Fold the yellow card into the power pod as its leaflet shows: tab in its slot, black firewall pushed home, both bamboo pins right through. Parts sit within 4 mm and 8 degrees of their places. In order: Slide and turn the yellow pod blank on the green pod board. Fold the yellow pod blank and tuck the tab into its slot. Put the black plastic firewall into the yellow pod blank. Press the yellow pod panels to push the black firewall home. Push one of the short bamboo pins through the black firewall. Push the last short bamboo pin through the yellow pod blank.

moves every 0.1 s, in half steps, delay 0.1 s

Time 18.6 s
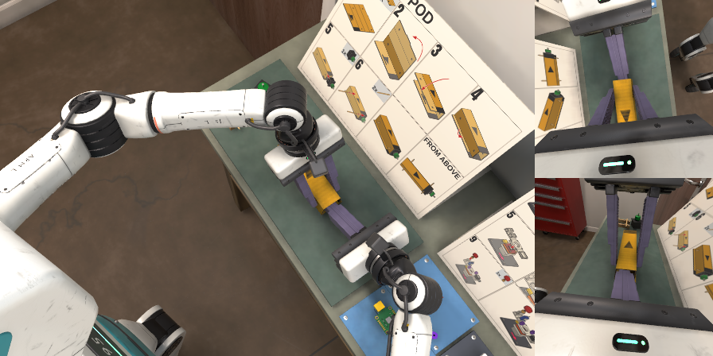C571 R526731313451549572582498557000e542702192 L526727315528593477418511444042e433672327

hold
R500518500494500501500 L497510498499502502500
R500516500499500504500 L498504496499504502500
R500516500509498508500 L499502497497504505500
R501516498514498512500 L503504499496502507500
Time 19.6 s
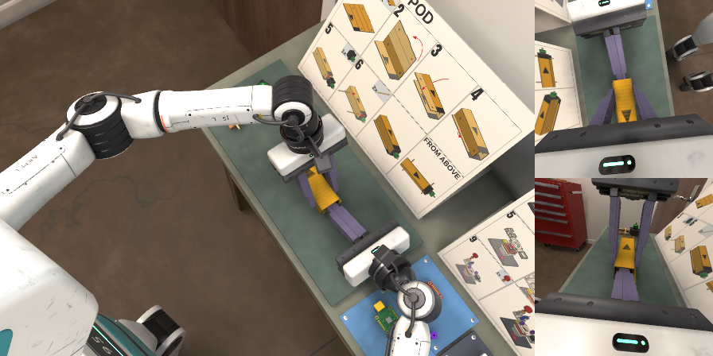C571 R526731314447536577582499557000e538706191 L525727314523594474416506446041e435671326

hold
hold
hold
L501514498497500505500
L503518499493500510500
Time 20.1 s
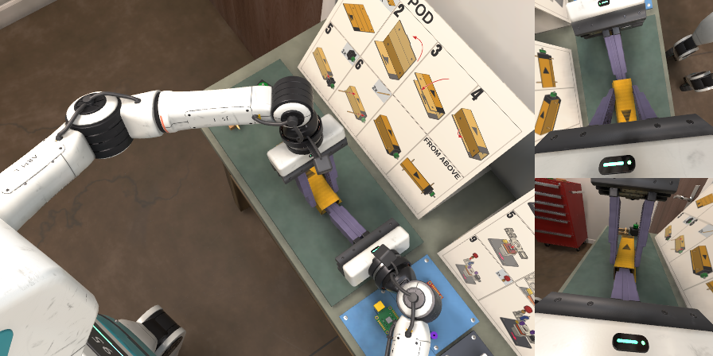C571 R526731314447536577582499557000e538706191 L525727314523594475416506446040e436671326

L503522499492500512500
L503530499493500510500
L503532499
L500532500496500507500
hold
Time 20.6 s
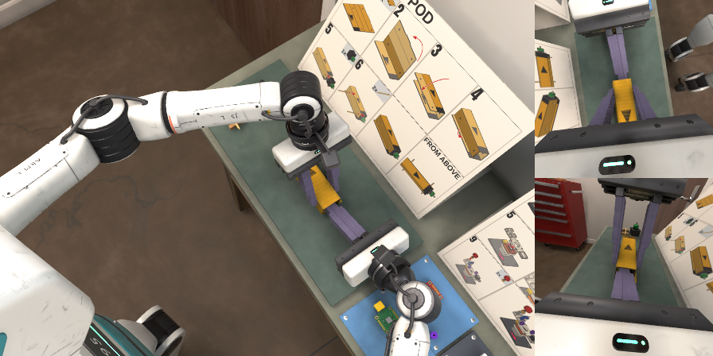C571 R525731313447537577582499557000e538706191 L526727315519594472416501446040e439669324

L501530498
L501522498499500502504
hold
R504510498 L500518500
R503504495 L500512500
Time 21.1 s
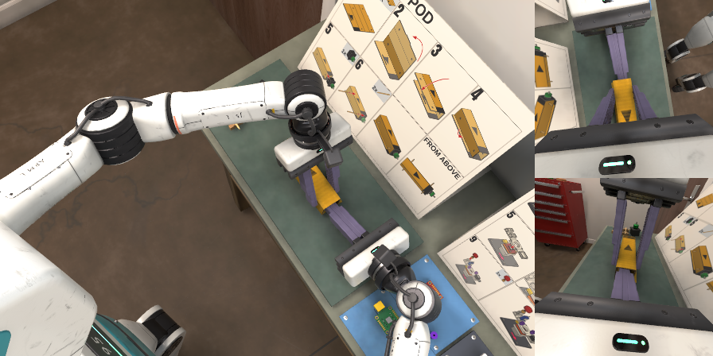C571 R526731314447537577582499557000e538706191 L526728315517594470416498446040e441669323

R510500488497500501500 L500508500
R518498476 L500502500
R525496466500500500500
R527496463 L500500500502500501510
R519498474
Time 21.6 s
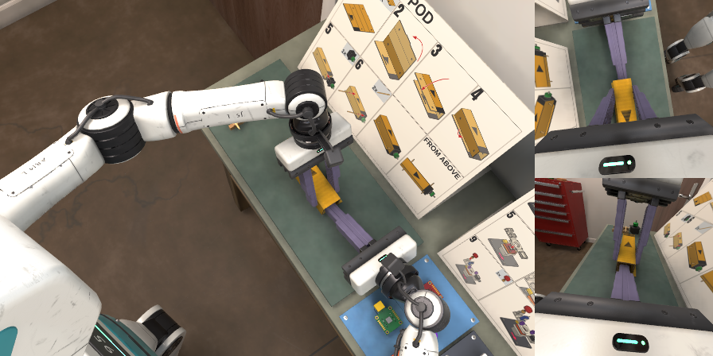C571 R530730307447537576582500557000e540705184 L526728315517594470416498446049e440669323

L500498500
R501486498490500493500 L497472505
R502464497478502486510 L491440513
R499458497472504481507e538456511 L485432526500496500500
R495466504472502481515 L478444538500492500500
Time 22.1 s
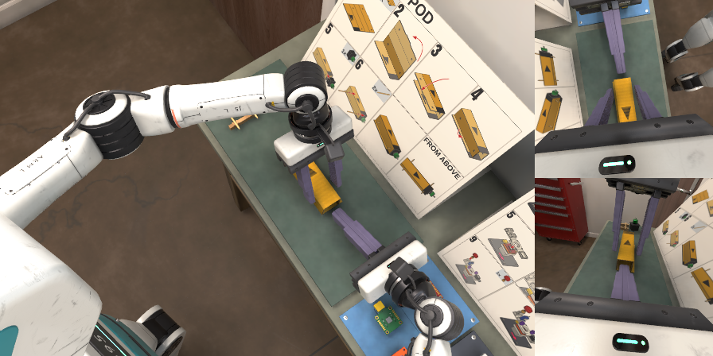C571 R532725305451549572583500556000e546698184 L525720317517594471416498445050e439664326

R489476517472502481500 L468466560500484500500
R483486527472502481526 L460486579500478500497
R478494534472500481500 L455498588500476500500
R479498536470500480511 L454502589501474498500
R478500538470500480500 L454502589501474498497
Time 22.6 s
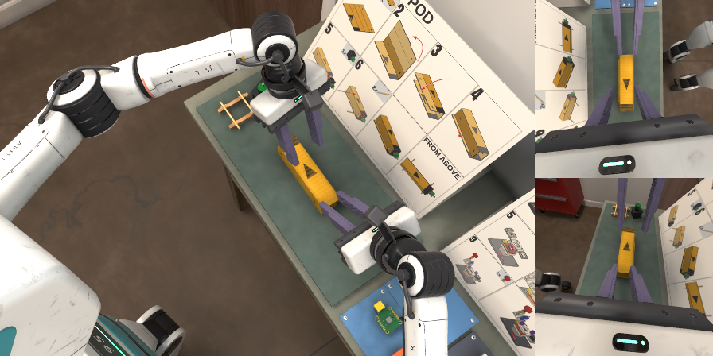C571 R528720311463575556584500555037e550688204 L515713336522594474428498431047e427662333

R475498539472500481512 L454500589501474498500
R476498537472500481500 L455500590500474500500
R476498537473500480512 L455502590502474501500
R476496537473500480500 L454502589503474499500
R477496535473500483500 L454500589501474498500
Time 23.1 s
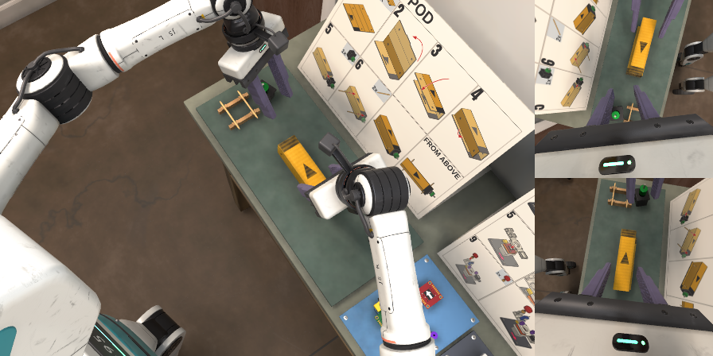C571 R521720322479592532584500554063e543675231 L502713361529594482447499415046e417661337

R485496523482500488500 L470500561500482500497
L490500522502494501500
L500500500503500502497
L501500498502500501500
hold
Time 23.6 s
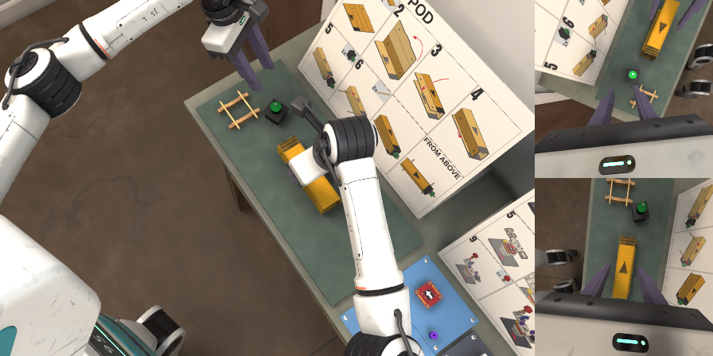C571 R519719325486597521584500554063e538670238 L497713372531594485456500410043e416660338

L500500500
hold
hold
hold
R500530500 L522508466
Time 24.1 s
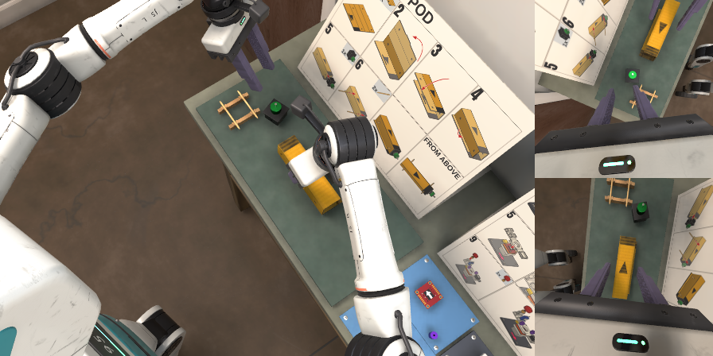C571 R519719326485597522584500554063e538670238 L497713372531594485457500410043e416660338

R500558500 L540520435
R501558498 L535536442
R500542500 L519548467
R502522501 L506548487
R500508500 L502540497
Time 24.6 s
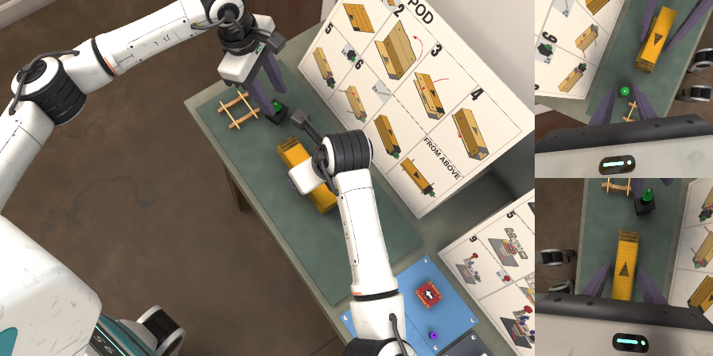C571 R519731326485597522584501554063e537676237 L503722360530594485457500410043e416666336

L500522500
hold
hold
R500500500500502500468 L500500500500500500469
hold
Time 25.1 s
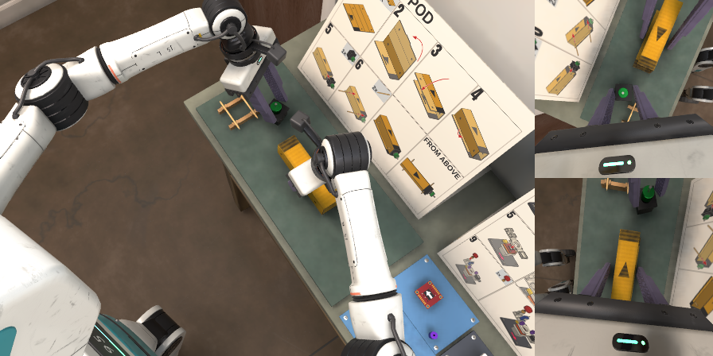C571 R519731326485597522584500554063e537676237 L503726360531594485457500410043e416667336

hold
hold
hold
hold
hold
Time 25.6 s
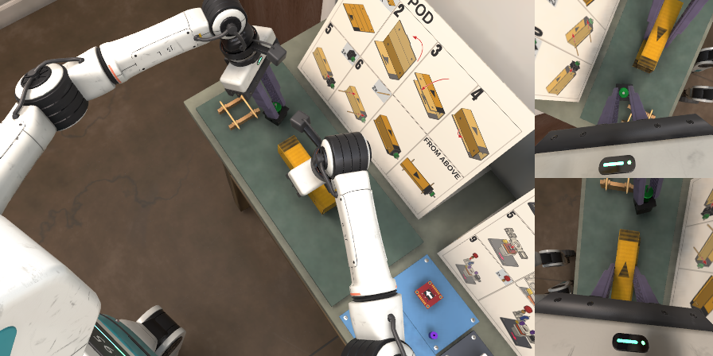C571 R519732326486597522584500554040e537676237 L503726360531594485457500410021e416667336

hold
R497482501512500508500 L501452498494508494500
R494464501523500515500 L503406495489514491500
R494464498528500519500 L502390489488516490500
R494472498530500520500 L503396481488516490500
R494476498529500521500 L504404464488518490500
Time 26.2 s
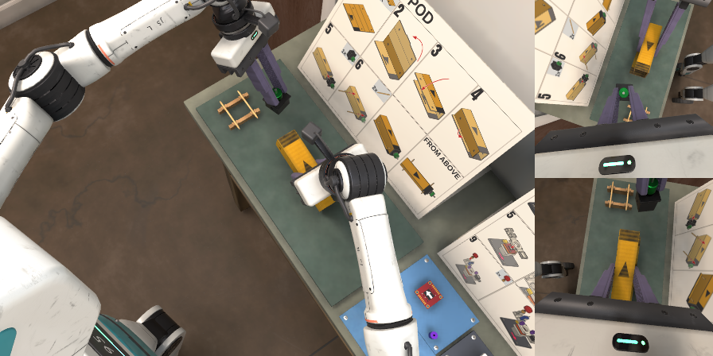C571 R517724326474588541584500554040e544681225 L504704358536590473446496416021e417659337

R494474498529500521500 L504410446486518488500
R493476496530498520500e506542444 L504416431487518487500
R494476494530498520500 L503422426487518487500
R496478495530500520500 L507432423486518488500
R497478493530500520500 L509448427487516491500e508508495
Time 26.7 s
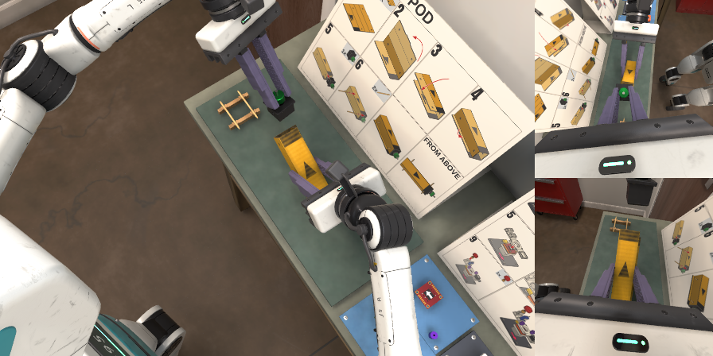C571 R516717324459566563584500554040e546692209 L505681340540581457432494427021e416655338

R498480492530500520500 L517480434490512493500
R499482490530500520500 L521506447493508496500
R499482490530500520500 L515510469495504497500
R499484490530500520500 L504504491
R498486489530500520500
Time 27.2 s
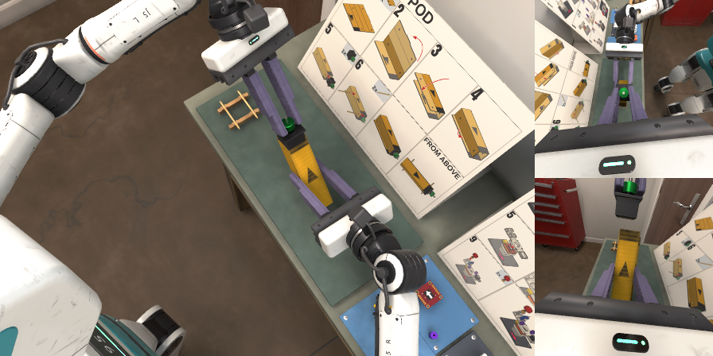C571 R516712322449537578584500554040e541702196 L509680328540577450427493432021e418659337

R499486487530500520500
R500486488528500519500
R502488489527500517500
R501494491517500511500
R499498497507500504500
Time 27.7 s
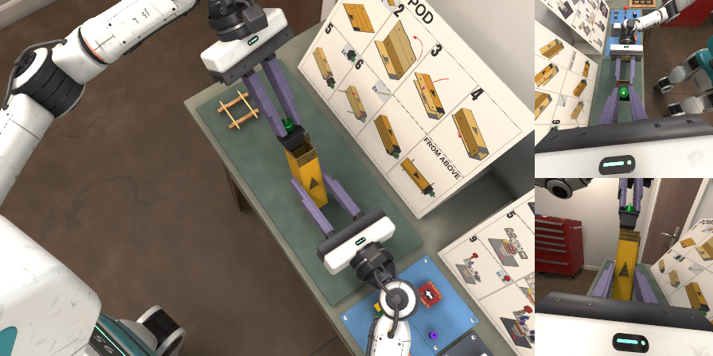C571 R516709318446509584584500554040e531712190 L508680328540577450427493432021e418659337

hold
hold
L511498490501502498500
L521496483501504498500
L519500481501504498500
